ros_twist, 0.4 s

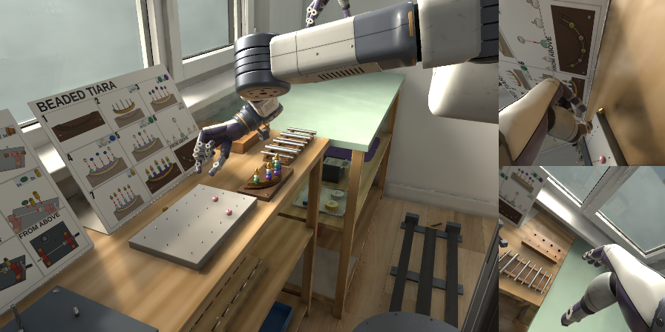R 431 -281 356, 0 0 -100, 100 0 0, 96, tips 15 -12 123, 21 106 124, 4 106 125, -13 107 122, -28 104 102. L 599 136 49, -7 79 -62, -100 -9 1, 9, tips 15 -29 125, 15 -64 126, 6 -43 74, -10 -40 66, -21 -39 59. Base. Camera 116 850 475, 41 -80 -44, -89 -45 -1

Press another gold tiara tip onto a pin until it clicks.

right_twist: {linear: {x: 0.000, y: 0.000, z: 0.000}, angular: {x: 0.00, y: 0.00, z: 0.00}}
right_gripper: {position: 0.096}
right_thumb: {thumb_x: 0.000, thumb_y: 0.000, thumb_z: 0.000}
right_index: {index_x: 0.000, index_y: 0.000, index_z: 0.000}
right_middle: {middle_x: 0.000, middle_y: 0.000, middle_z: 0.000}
right_ring: {ring_x: 0.000, ring_y: 0.000, ring_z: 0.000}
right_little: {little_x: 0.000, little_y: 0.000, little_z: 0.000}
left_twist: {linear: {x: 0.006, y: 0.003, z: -0.025}, angular: {x: 0.01, y: 0.01, z: 0.01}}
left_gripper: {position: 0.010}
left_thumb: {thumb_x: 0.000, thumb_y: 0.000, thumb_z: 0.000}
left_index: {index_x: 0.000, index_y: 0.000, index_z: 0.000}
left_middle: {middle_x: 0.000, middle_y: 0.000, middle_z: 0.000}
left_ring: {ring_x: 0.000, ring_y: 0.000, ring_z: 0.000}
left_little: {little_x: 0.000, little_y: 0.000, little_z: 0.000}
cmd_vel: {linear: {x: 0.000, y: 0.000}, angular: {z: 0.000}}
